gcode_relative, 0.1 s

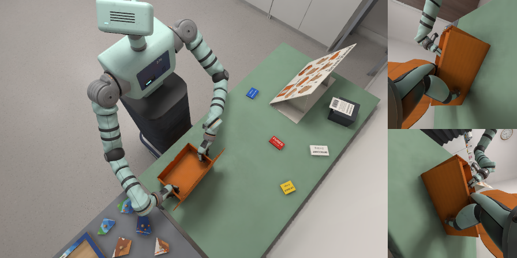R 492 -315 27, 39 18 -90, -19 98 11, 3, tips 12 33 104, 16 49 104, 3 48 105. L 481 -78 34, 44 -18 -88, 3 98 -19, 5, tips 12 -31 102, 18 -48 103, 3 -50 103. Base. Camera 704 -329 1143, -31 27 -91, 72 69 -4

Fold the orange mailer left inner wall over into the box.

T1 G91 G1 X0.0 Y0.0 Z0.0 A0.0 B0.0 C0.0 S0.0
T2 G91 G1 X0.1 Y0.4 Z-1.8 A0.0 B0.0 C0.0 S0.0
T2 M100 (thumb) 0.1 -1.5 -0.5
T2 M100 (index) -0.3 2.0 -0.5
T2 M100 (middle) 0.0 1.4 -0.4
